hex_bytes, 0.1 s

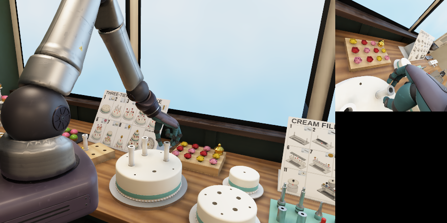R 10 372 865, 0 100 0, 96 0 29, 31, tips 14 24 124, 24 70 125, 7 70 125, -10 41 60, -22 40 55. Base. Camera 1343, 1 28 96, 100 -4 0

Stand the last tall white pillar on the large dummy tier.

8008027C0800800800AC78008008007F37FB80D80080080080080480D800801811800800800
